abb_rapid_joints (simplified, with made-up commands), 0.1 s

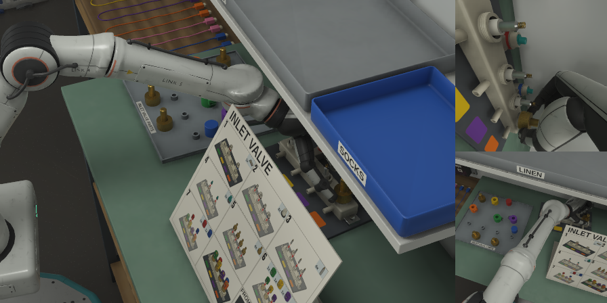R joints 1 31 85 -82 32 18, 836 -158 66, 19 -74 -64, 97 23 1, 15, tips 21 40 177, 21 91 178, 9 62 97, -14 58 86, -30 57 78. Torso joints 320. Base. Camera 407 -1131 1130, 14 72 -68, 98 -22 -3
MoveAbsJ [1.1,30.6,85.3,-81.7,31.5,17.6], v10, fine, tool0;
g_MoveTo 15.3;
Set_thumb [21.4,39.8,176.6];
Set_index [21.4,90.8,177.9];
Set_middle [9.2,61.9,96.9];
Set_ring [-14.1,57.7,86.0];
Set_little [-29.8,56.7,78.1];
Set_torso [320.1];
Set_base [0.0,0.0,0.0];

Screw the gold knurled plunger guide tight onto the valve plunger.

MoveAbsJ [0.9,31.6,82.8,-77.7,34.3,15.1], v200, fine, tool0;
g_MoveTo 0.3;
Set_thumb [22.6,59.2,171.5];
Set_index [23.8,73.6,173.1];
Set_middle [9.2,61.9,92.9];
Set_ring [-14.1,58.7,82.0];
Set_little [-29.8,57.7,75.1];
Set_base [-0.1,0.2,0.0];
